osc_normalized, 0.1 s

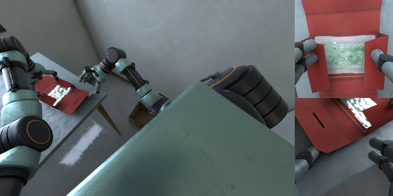R 582 -64 813, 28 75 -60, 96 -20 20, 76, tips 0 -47 146, 12 46 147, -12 46 147. L 693 74 834, 15 7 -99, 27 -96 -3, 83, tips 0 51 145, 12 -49 147, -12 -49 146. Base. Camera 103 -46 1336, 37 -34 -87, -68 -74 0

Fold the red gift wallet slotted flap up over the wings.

[0.031, 0.010, 0.034, 0.004, 0.022, 0.000, -0.20, 0.000, 0.000, 0.000, 0.000, 0.000, 0.000, 0.000, 0.000, 0.000, 0.000, 0.000, 0.000, 0.000, 0.000, 0.000, -0.31, 0.000, -0.002, 0.007, 0.000, 0.000, 0.000, 0.000, 0.000, 0.000, 0.000, 0.000, 0.000]
